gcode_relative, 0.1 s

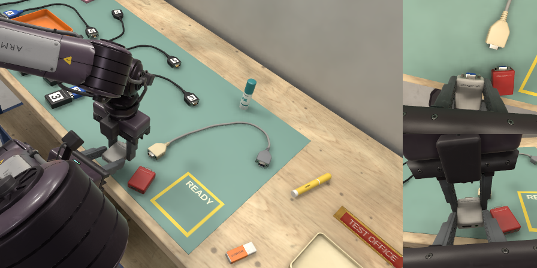R 588 12 58, 88 15 -46, 17 -99 0, 41. L 624 18 55, 0 0 -100, 18 -98 0, 41. Camera 317 -389 684, 56 38 -74, 68 -71 15

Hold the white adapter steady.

T1 G91 G1 X0.0 Y0.0 Z0.0 A0.0 B0.0 C0.0 S30.9
T2 G91 G1 X0.0 Y0.0 Z0.0 A0.0 B0.0 C0.0 S59.9
